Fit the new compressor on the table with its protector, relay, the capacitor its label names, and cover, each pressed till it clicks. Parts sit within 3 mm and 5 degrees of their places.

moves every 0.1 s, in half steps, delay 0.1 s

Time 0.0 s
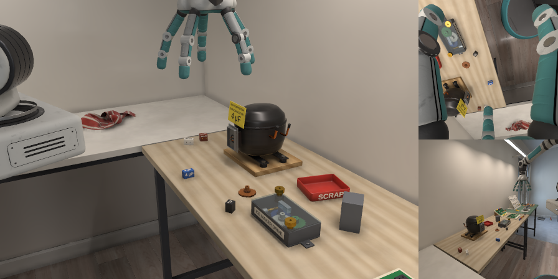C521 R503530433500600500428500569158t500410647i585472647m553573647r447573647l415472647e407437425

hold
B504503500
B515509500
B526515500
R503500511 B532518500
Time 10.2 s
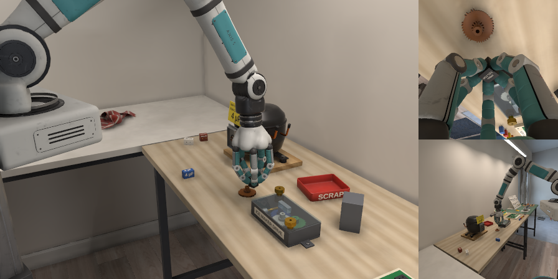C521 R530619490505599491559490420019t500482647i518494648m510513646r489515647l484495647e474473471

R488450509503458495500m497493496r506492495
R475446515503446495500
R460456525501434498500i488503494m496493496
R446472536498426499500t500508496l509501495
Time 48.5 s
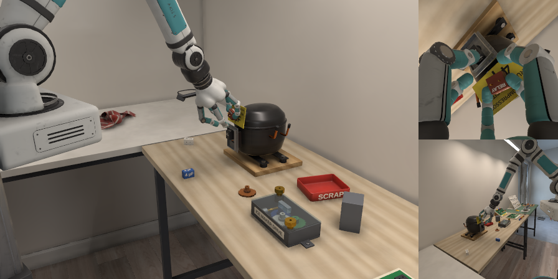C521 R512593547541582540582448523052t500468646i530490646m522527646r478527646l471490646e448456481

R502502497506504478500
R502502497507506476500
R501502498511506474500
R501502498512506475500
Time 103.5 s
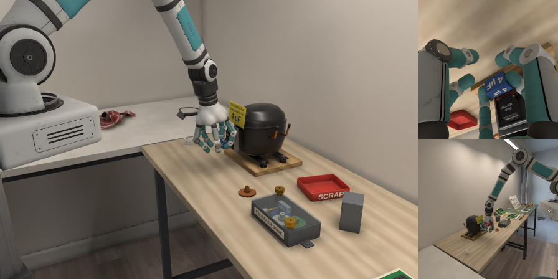C521 R506616543515599508589483542049t500466644i527491643m524521644r476521643l473491643e456472493

hold
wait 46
Rt500499500i502500500m498502500r502502500l498499500
Rt500493501i509497502m502508502r498508502l491497502
Rt500487502i517495503m507515503r493515503l483495503
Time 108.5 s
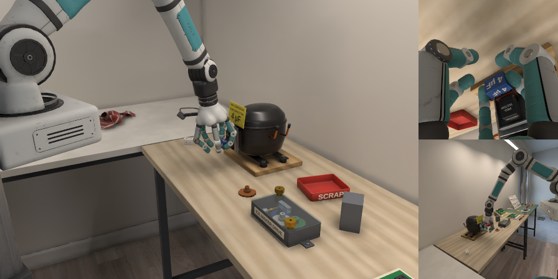C521 R506616543515599508589483542049t500466644i528491643m524520644r476521643l472491643e456472493

Rt500486502i518494503m508516503r492516503l482494503
Rm503514501r496514501
Rr500508500
Rm499504500r501504500
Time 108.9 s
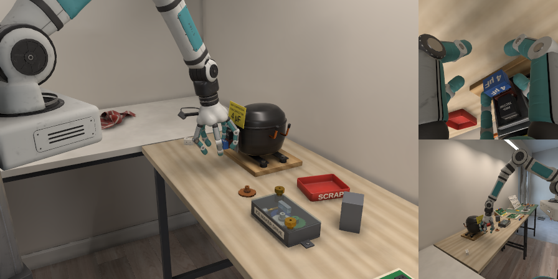C521 R506616543515598508589483542080t500452647i545485646m531536647r469537647l455485646e457472493

Rl499500500
R489496491
R471494483
R456494476506504501500t500504500i497501500m498497500r502497500l503501500
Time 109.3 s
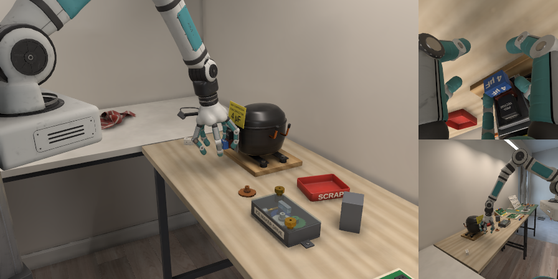C521 R505616543515598508589483542084t500450647i548485647m530540647r470540646l453485647e456471493

R451498476518508501500t500505500i495501500m497496500r503496500l505501500
R464502481530510492500t500505500m497496500
R487510490538508478500t500505500i495502500m497496500r503496500l505502500
R500514500538506467500t500504500i495502500m497496500r503496500l505502500
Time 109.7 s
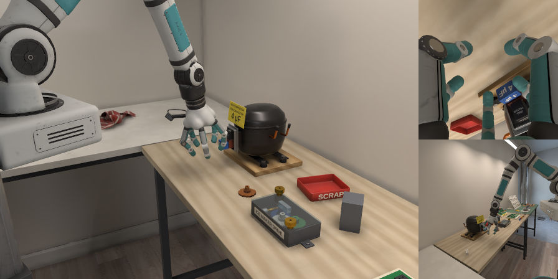C521 R496616539518596520590476535076t500455647i544485647m527537647r473537647l456485647e453466489

R503516506534506457500t500504499i494502499m496495499r504495499l505502499
R503516506528506449500t500501500i499500500m499500500r501500500l501500500
R503516506515504439500i499500500m499500500r500499500l501500500
R503516506505504433500
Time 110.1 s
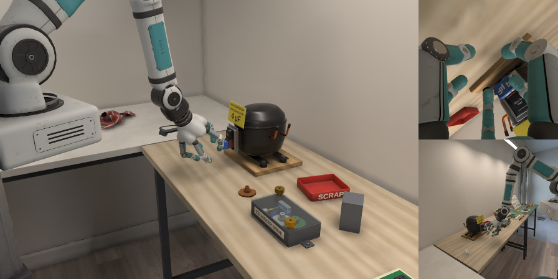C521 R498619541546579541579442521066t500459646i539487646m524533646r476533646l461487646e453471495

R503516506499504434500r500499500
R502512504496502447500
R500506500497502470500
R500502500500502488500
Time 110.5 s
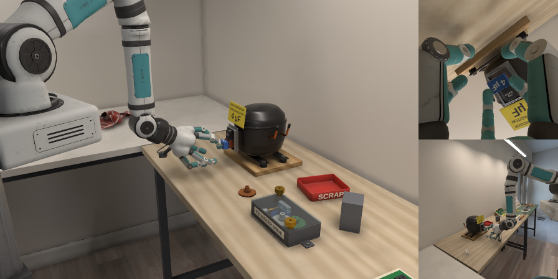C521 R499621542577550540546413520066t500459647i539487646m524534646r476533646l461487646e448488511

hold
hold
R500500512
R500500523499498502500
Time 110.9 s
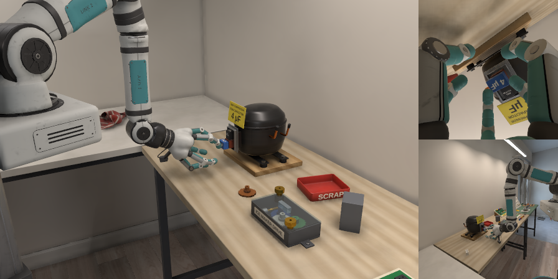C521 R499622542580546539542411520066t500459647i539487646m524534646r476533646l461487646e447491513

R506500525
R513498517500500500500
R518498513
R522496510r500505502
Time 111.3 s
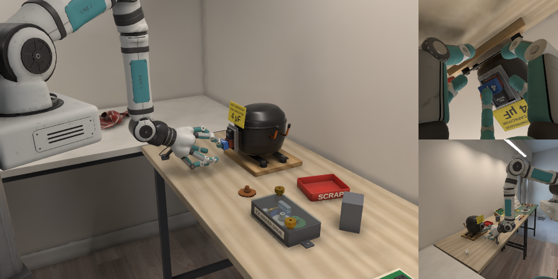C521 R500622547580547539542412521064t500459647i539487646m524534646r476529645l461487646e446491513

R526496511r499507503
R528496512r498510504
R529498514r497514505
R528500516r495517507
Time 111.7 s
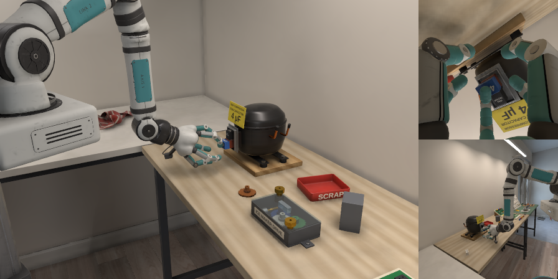C521 R503621548580546538541411520060t500459647i539487646m524534646r478522642l461487646e447491513

R525502517r493521508
Rr492524509
R515506511r490527510
R502506504r490530510
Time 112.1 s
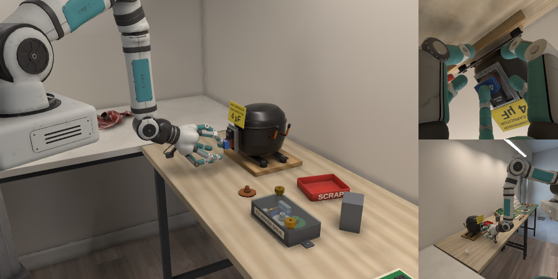C521 R504620548581545537541411520058t500459647i539487646m524534646r479519640l461487646e447492513

R491506492r489532509
R483502481r490532507
R486498473r491530504
R492496470r491524501
